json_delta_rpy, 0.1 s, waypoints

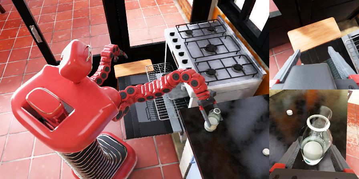R 380 -691 444, -38 -72 -58, -88 47 0, 65. L 752 290 150, 48 10 -87, 46 -87 16, 80. Camera -274 -725 1428, 47 42 -78, 59 -81 -8

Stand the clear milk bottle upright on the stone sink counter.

{"right": {"position": {"x": -0.3, "y": 0.4, "z": 0.3}, "rotation": {"roll": -0.1, "pitch": 0.0, "yaw": 0.0}, "grip": 0.69}, "left": {"position": {"x": -0.3, "y": 0.4, "z": 0.2}, "rotation": {"roll": -0.5, "pitch": 0.0, "yaw": -0.4}}}
